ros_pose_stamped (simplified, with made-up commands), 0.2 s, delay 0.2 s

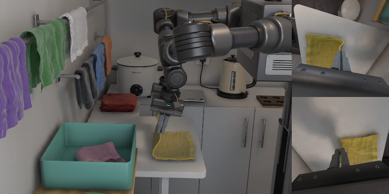R 464 -5 89, 21 9 -97, -98 1 -21, 7. L 463 224 113, 20 -7 -98, 98 0 20, 3. Base. Camera 497 1540 645, 2 -95 -30, -100 -2 1
right_pose: {position: {x: 0.4642, y: -0.0053, z: 0.0887}, orientation: {x: -0.703, y: 0.702, z: -0.042, w: 0.104}}
right_gripper: {position: 0.0067}
left_pose: {position: {x: 0.4633, y: 0.2245, z: 0.1125}, orientation: {x: 0.705, y: 0.701, z: 0.048, w: 0.096}}
left_gripper: {position: 0.0035}
base: {forward: 0.0000, left: 0.0000, turn_left: 0.000}

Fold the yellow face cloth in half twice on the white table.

right_pose: {position: {x: 0.4241, y: -0.0058, z: 0.0806}, orientation: {x: -0.703, y: 0.697, z: -0.059, w: 0.130}}
right_gripper: {position: 0.0066}
left_pose: {position: {x: 0.4123, y: 0.2256, z: 0.1012}, orientation: {x: 0.704, y: 0.696, z: 0.063, w: 0.122}}
left_gripper: {position: 0.0062}
